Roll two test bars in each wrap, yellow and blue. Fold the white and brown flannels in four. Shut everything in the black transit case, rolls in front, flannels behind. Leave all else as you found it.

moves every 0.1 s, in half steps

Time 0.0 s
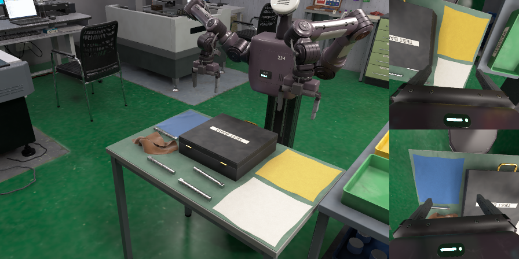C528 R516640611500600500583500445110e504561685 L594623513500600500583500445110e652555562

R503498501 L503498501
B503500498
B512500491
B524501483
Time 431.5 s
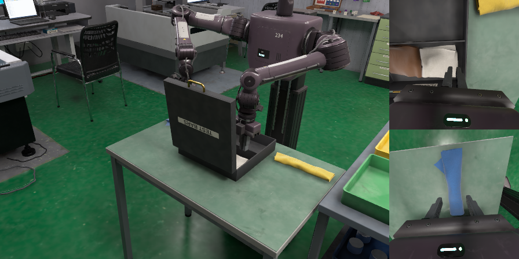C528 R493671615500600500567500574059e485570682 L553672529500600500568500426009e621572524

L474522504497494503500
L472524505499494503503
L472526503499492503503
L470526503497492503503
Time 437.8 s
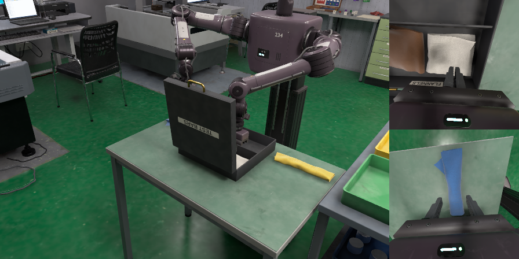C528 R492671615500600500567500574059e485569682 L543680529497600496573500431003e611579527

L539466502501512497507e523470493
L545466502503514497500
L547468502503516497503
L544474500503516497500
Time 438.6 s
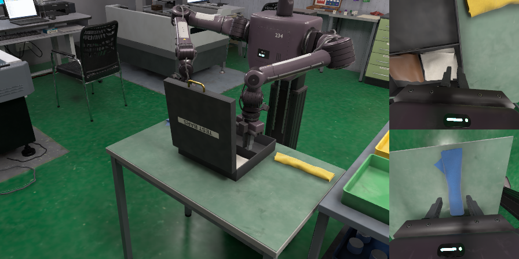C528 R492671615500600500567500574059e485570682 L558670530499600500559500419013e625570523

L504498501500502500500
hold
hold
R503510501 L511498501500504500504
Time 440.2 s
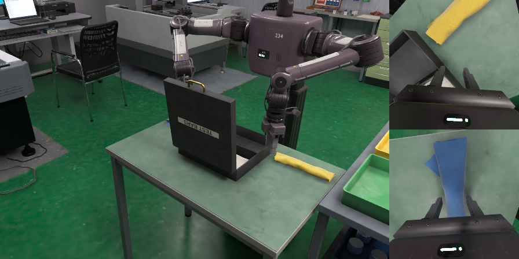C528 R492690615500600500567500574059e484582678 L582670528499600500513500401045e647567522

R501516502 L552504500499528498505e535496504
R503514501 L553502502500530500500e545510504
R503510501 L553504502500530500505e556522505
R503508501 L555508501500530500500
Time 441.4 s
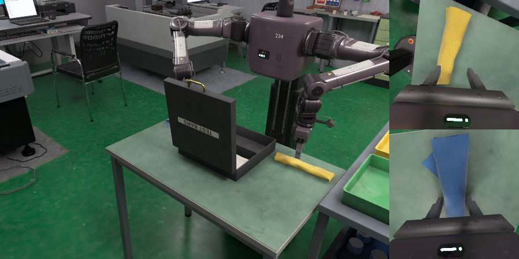C528 R492694615500600500567500575051e484584677 L611675529499600500453499412065e679577530

L521508506500514500500
R501500502500500500492 L520512508500514500500
L519514507499514498500
R503500501500500500492 L518514505499512498500
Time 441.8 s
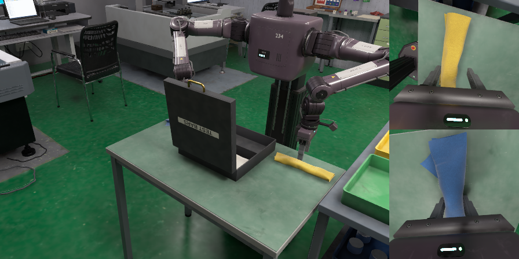C528 R492694615500600500567500575039e484583677 L615678530500600500443500418065e682579531

L516512505500510500503
R500500500500500500492 L514512506500510500500
L512510505500508500500
L508508504500506500500
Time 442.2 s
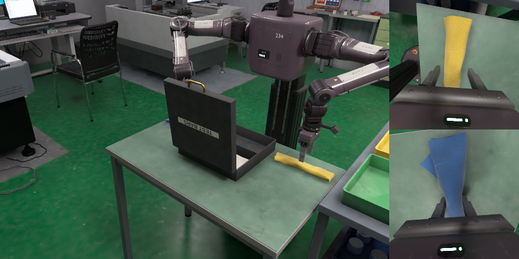C528 R492694615500600500567500575039e484583676 L618680531500600500438500421068e685580533

L505504503
L503502503
L501500502
hold
hold
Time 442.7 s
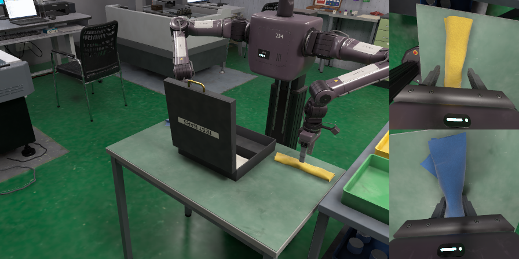C528 R492694615500600500567500575039e484583676 L618681531500600500437500422068e685580533

hold
hold
L499498503
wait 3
R501498502
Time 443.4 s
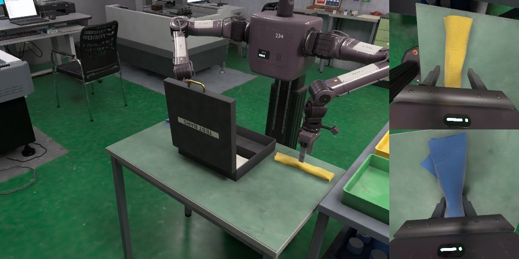C528 R492694615500600500567500575039e484583676 L618681531500600500437500422068e685580533

R501496502
R503494501
R503490501502500499500
R501486502
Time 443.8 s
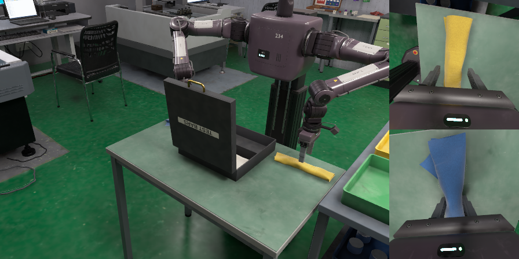C528 R493693615501600501567499574039e484583676 L618681531500600500438500422068e685580533

R501484502501500497500
R503482501501500497500
R503482501502500499500
R503476503503500497500
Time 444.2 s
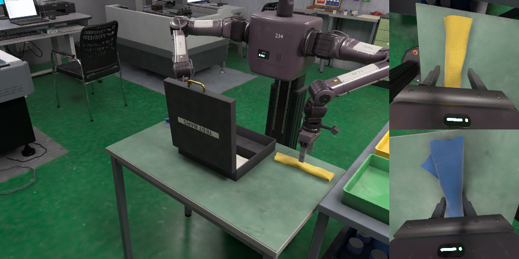C528 R493691616502600503567497574039e484582676 L618681531500600500438500422068e685580533

R503474503503500497500
R504472505503500497500
R509472510505500496500
R509468510506500494500
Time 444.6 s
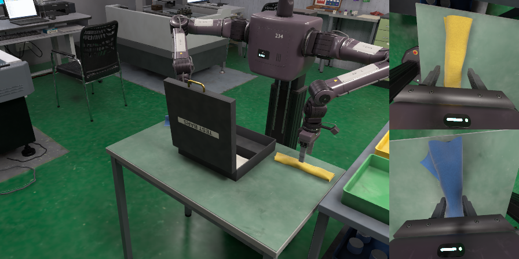C528 R494686617505600506567493574039e484581677 L618681531500600500438500422068e685580533

R509466510506500494500
R509466510506500494500
R510466511506500494500
R510468511507500496500
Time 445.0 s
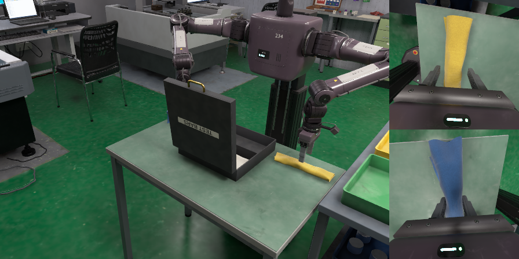C528 R495679619510599511566485574039e484579677 L618681531500600500438500422068e685580533

R509470510505500496500
R509472508505500496500e500488494
R507476508505500496500e499486492 Le497504499
R506482506503500497500e500486494
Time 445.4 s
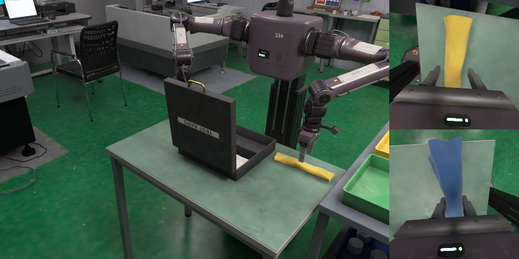C528 R497674620513598515566481573039e484576677 L618681531500600500437500422068e685581533

R506488504501500497500e501488491
R503492503
hold
hold
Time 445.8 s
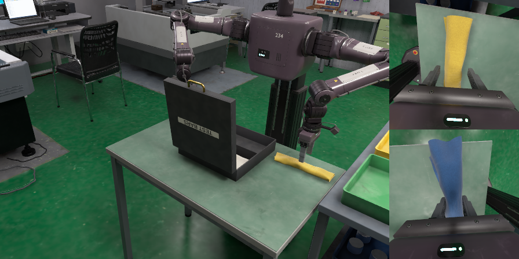C528 R497673621514598515565479573039e484575677 L618681531500600500438500422068e685581533

hold
hold
hold
R501496502
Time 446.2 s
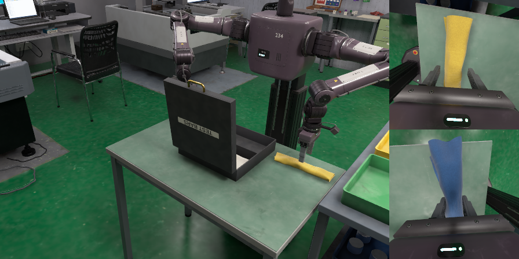C528 R497673621514598515565479573039e484575677 L618681531500600500438500422068e685581533

hold
hold
hold
hold
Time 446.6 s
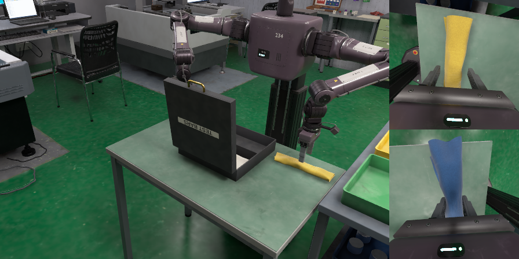C528 R497673621514598515565479573039e484575677 L618681531500600500438500422068e685581533

hold
hold
R509492510501500497500
R516490518503500497500
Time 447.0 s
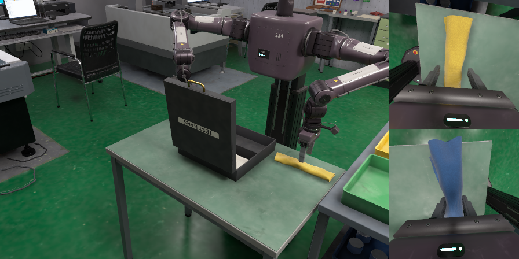C528 R498673621514598516565479573039e484575677 L618681531500600500438500422068e685581533

R520490523505500496500
R523490524505500496500
R524490524505500496500
R525488526505500496500e503488501
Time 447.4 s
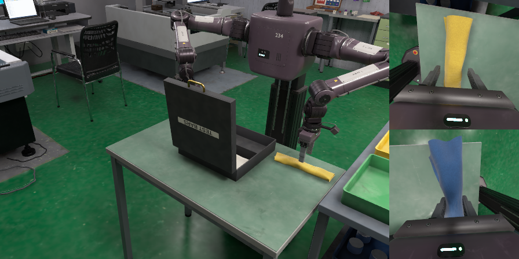C528 R503672626517597519565474572039e484575680 L618681531500600500438500422068e685581533

R528488527504500494500e503482503
R528486529504500494500e504488505
R528488527504500494500e503496503
R528488527506500494500
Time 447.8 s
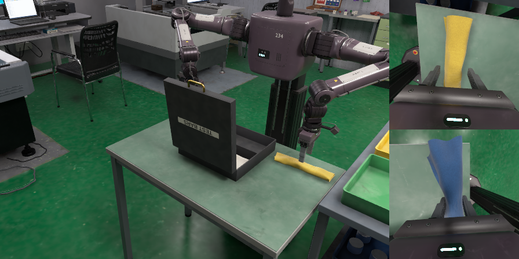C528 R508670632521595523564469571039e485573682 L618681531500600500438500422068e685581533

R527488525506500494500
R526488523505500496500
R526488521505500496500
R523488520505500496500
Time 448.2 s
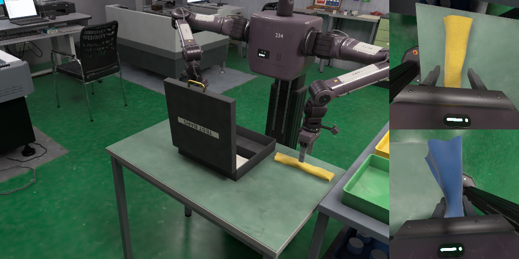C528 R514669637524593527563464569039e485573684 L618681531500600500438500422068e685581533

R524490515505500496500
R525490511505500496500
R531490505504500494500
R536490501503500495500
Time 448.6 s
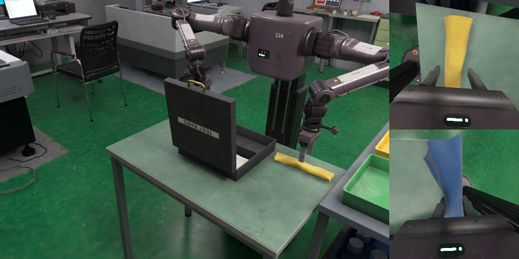C528 R519668639527591530561460568039e485573683 L618681531500600500438500422068e685581533

R541490495503500497500
R542490493503498497500e497486465
R542492488503498495500e499474456
R541492485503500495500
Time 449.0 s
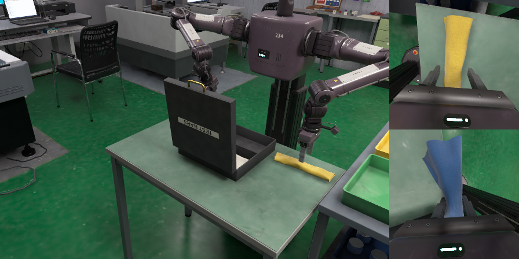C528 R528667638529590533559456568039e484571676 L618681531500600500438500422068e685581533

R538492481
R538494481501500497500
R537494478
R538496473501500497500
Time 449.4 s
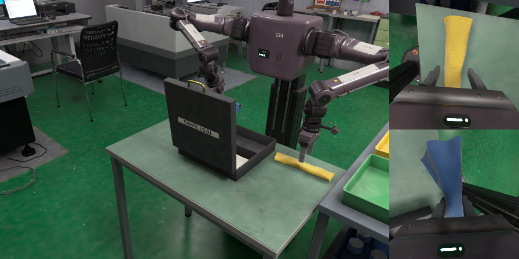C528 R537666633530589534559455567039e484571667 L618681531500600500437500422068e685581533

R539496471
R543496469e509500444
R544498467e513500441
R543498465499498498500
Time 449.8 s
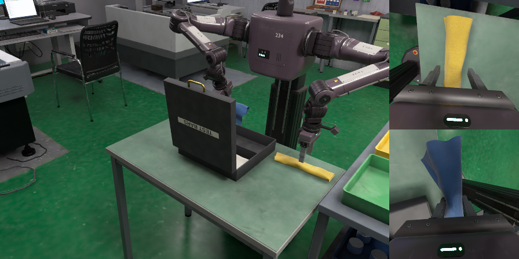C528 R546666626531589534558454567039e485571656 L618681531500600500438500422068e685581533

R545498464
R545498463
R543498465
R541498466
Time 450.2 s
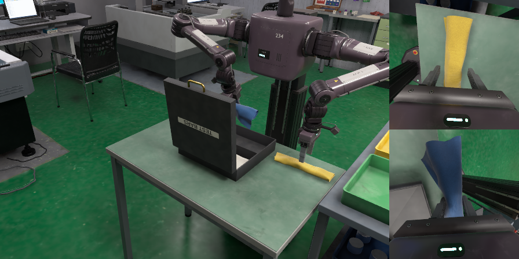C528 R556667617531589535558454567039e489573643 L618681531500600500438500422068e685581533

R538498469499500498500
R535498472
R533500473e521502460
R531502471e524500459
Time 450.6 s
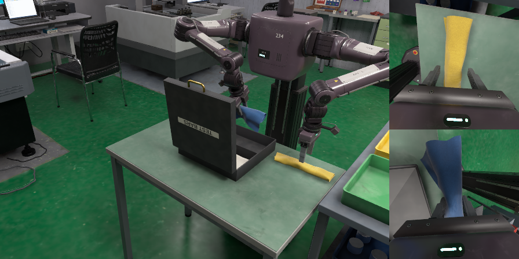C528 R564668610531588535557453567039e493575634 L618681531500600500438500422068e685581533

R531504471
R533506471499498498500
R529506472
R527506472
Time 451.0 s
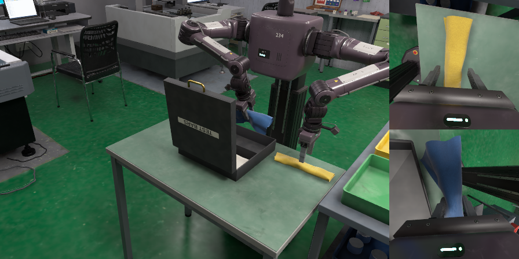C528 R570670603531588535556453568039e498577625 L618681531500600500438500422068e685581533

R524506476
R519504481
R513502487
R508500491
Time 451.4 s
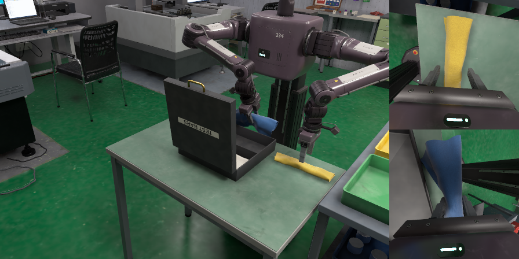C528 R575672598532588535556453568039e502580620 L618681531500600500438500422068e685581533

hold
hold
hold
R501496502
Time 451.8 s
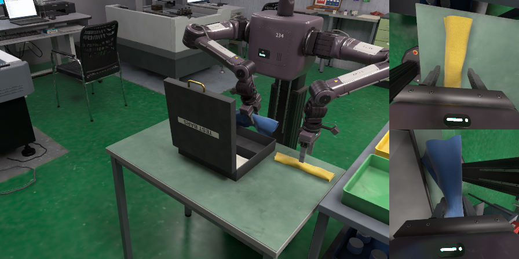C528 R575672598532588535556453568039e503580620 L618681531500600500437500422068e685581533

hold
hold
hold
R496496499
R492496496
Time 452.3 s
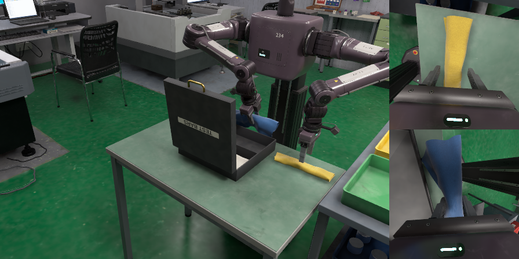C528 R575672597532588535556453568039e503580619 L618681531500600500438500422068e685581533

R491498492
R491498490
R490498489
R488498489
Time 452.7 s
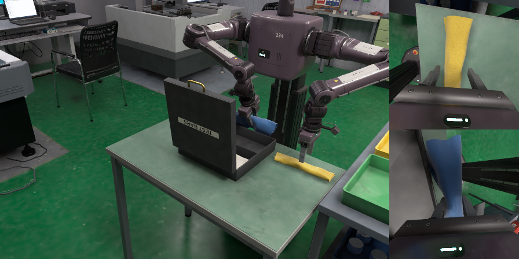C528 R573672595532588535556453568039e503580619 L618681531500600500438500422068e685581533

R488498489
R487498487
R487498487
R485498486
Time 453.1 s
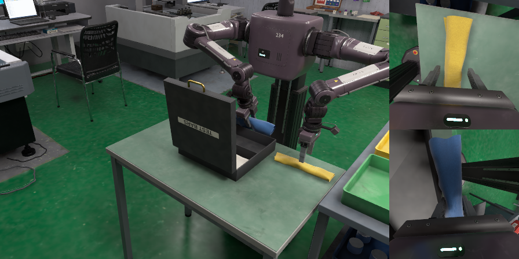C528 R570673592532588535556453568039e504579618 L618681531500600500438500422068e685581533

R485498486
R485498486
R482496485
R482496485
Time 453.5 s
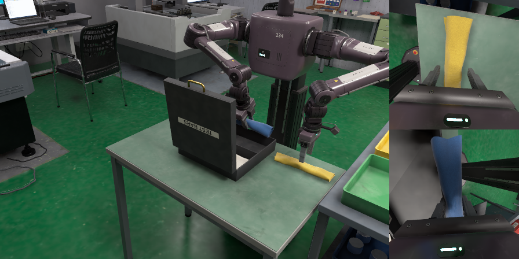C528 R567674588532588535556453568039e504579618 L618681531500600500438500422068e685581533

R485498486e510490493
R486500488
R485502486
R487506487498500501500
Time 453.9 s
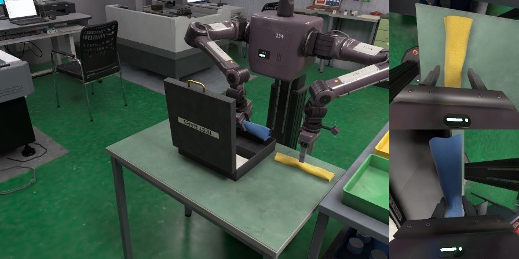C528 R564674584532588535556453568039e506578617 L618681531500600500438500422068e685581533

R488514489499500503500
R488518489497500503500
R488518489497500503500
R489518491497500503500
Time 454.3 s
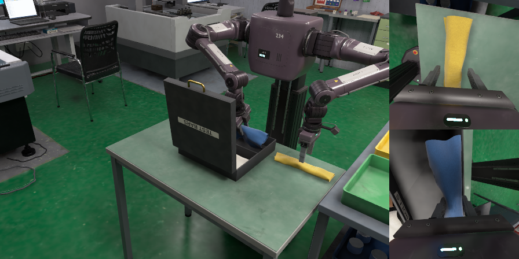C528 R561679581530589534557455569039e507579615 L618681531500600500438500422068e685581533

R491516492495500504500
R491516492495500504500
R491516492493500504500
R491516492492500507500
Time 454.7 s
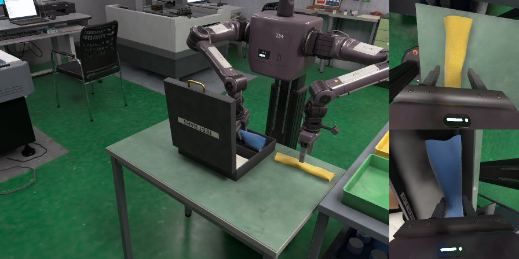C528 R559684579527592530559460570039e508581614 L618681531500600500438500422068e685581533

R491514492490500507500
R491512492490500507500
R489508493490500509500
R489506491489500510500
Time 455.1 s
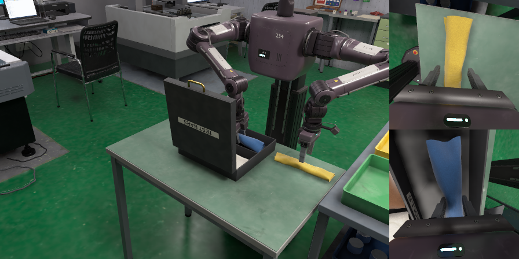C528 R557687577522595524561468573039e508582614 L618681531500600500437500422068e685581533

R489504491487500513500
R489504491485500513500
R491502490485500511500
R489500491485500511500e502486499
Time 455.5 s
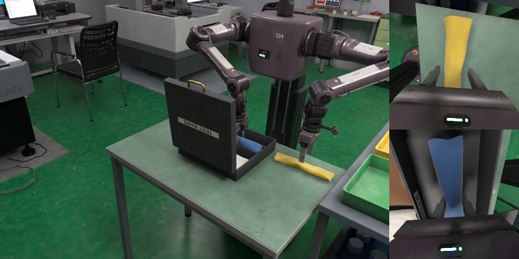C528 R555690574511599513563483576039e507581615 L618681531500600500438500422068e685581533

R488498489485500513500e505488496
R488498489485500513500e505492496
R489498491485500513500
R488498489484500516500
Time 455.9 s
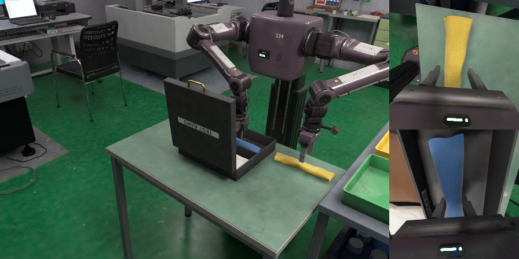C528 R552690572501600501564498577039e508579614 L618681531500600500438500422068e685581533

R488498489483500514500
R491496490485500513500
R492496494490500509500
R497496497494500506500
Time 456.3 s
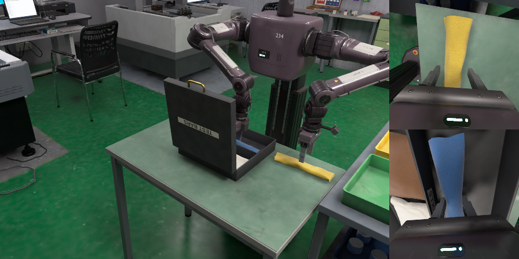C528 R550691569492599491564512576039e509578613 L618681531500600500437500422068e685581533

R498494501
R499494503
hold
hold
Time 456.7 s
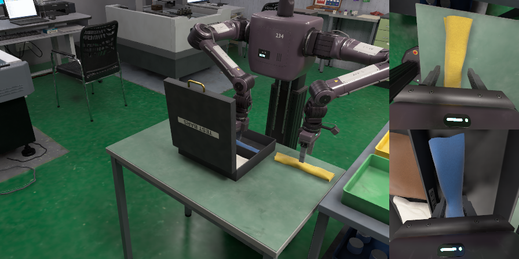C528 R550691569490599490564514576039e509578613 L618681531500600500437500422068e685581533

hold
hold
hold
R499494504
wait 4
R501496502
hold
R501498502498500501508
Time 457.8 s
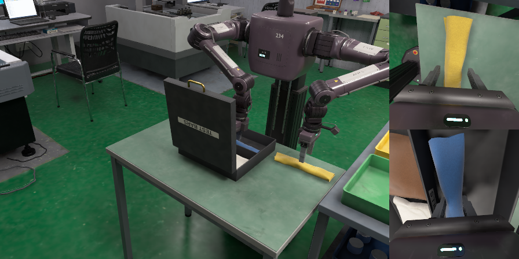C528 R550691569490599490564514576039e509578613 L618681531500600500438500422068e685581533

hold
R499498504500500500510
R499498504500500500506
hold
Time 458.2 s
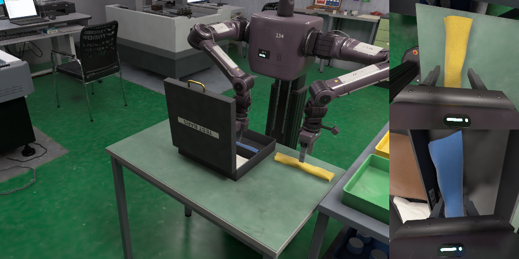C528 R550691569490599490564514576049e509578613 L618681531500600500438500422068e685581533

hold
hold
hold
R501500502500500500504
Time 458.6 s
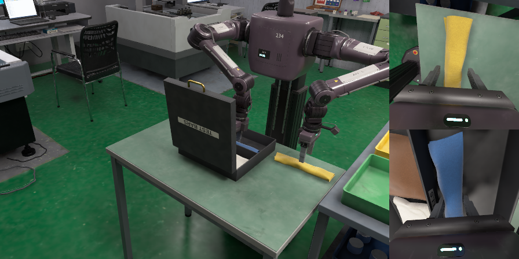C528 R550691569490599490564514576045e509579613 L618681531500600500438500422068e685581533

R501498502
hold
hold
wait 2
R501498504
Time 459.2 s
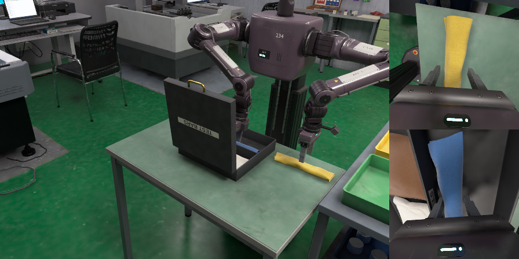C528 R550691569490599490564514576049e509579613 L618681531500600500438500422068e685581533

hold
hold
R499494503 L499500503500502500500
R501488504 L499504503
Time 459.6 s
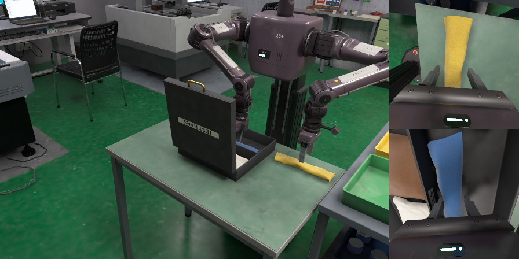C528 R550691569490599490564514576049e509578613 L618681531500600500437500422068e685581533

R502480506 L501508502
R502474506500500500503 L501510504
R504470505 L499512504500502500500
R504466507 L499514504500502500497
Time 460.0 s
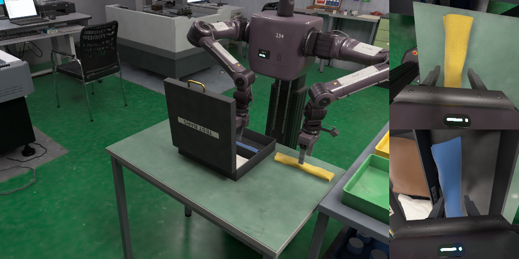C528 R550686570490599490564514576049e508575614 L618684531500600500436500423068e684581532

R502464508e499474504 L499516503498502501500
R504464505500500500503 L499516503498502501500
R504466505 L501516502500502500500e497510497
R502470506 L501514502
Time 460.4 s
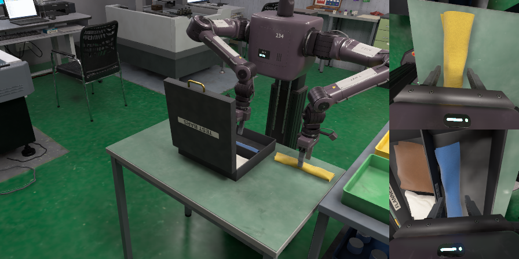C528 R551678571490599490563514576052e508570616 L618688531500600500435500424065e683583532

R497470509 L501514504
R492470513501500497500 L499512503
R482472523503500497500 L499512503
R476472531503502497500 L501514502
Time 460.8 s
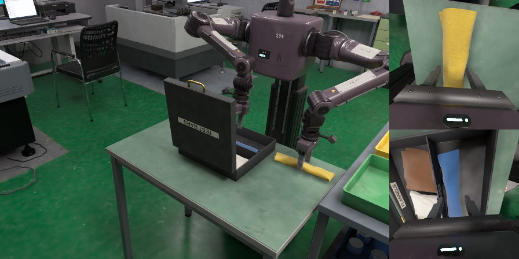C528 R549672573491599491564512576052e505566620 L618691531500600500435500424065e681584531

R469472535503502497500 L501512502
R464476539504502494500e470480545 L499510503
R462482539 L499508503
R462486539503500497500 L501504502500500500496
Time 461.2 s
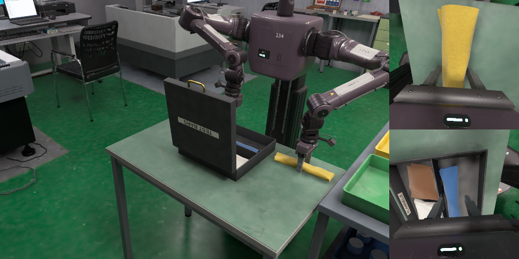C528 R542667581494600493565509575052e498562630 L618694531500600500435500424065e680584530

R458492541503500497500
R451494545503502497500 L501500502500500500492
R446496553504502499500 L501498502500500500495
R439498558504500499500e471496574 L499498503498500501492
